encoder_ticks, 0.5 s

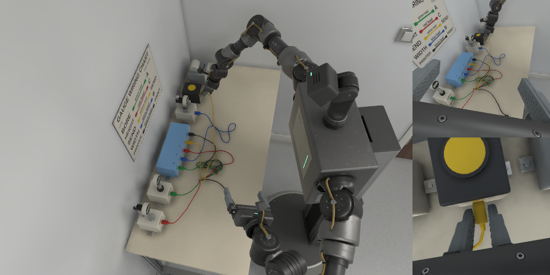R joints 80 73 -123 86 -24 -13 -64, 492 -619 881, 43 -12 -90, -26 -96 0, 20. L joints 56 70 -16 143 -49 28 -101, 359 191 1330, 17 -92 -36, -91 0 -42, 110. Torso joints 850. Base. Camera 415 605 2345, 5 -53 -85, -100 4 -8
2956,2882,653,3032,1775,1901,1323,20,2683,2849,1862,3674,1495,2365,901,110,850,0,0,2048

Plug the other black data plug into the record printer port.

2990,2923,664,3092,1736,1872,1311,30,2682,2851,1864,3676,1497,2365,902,110,850,0,0,2048
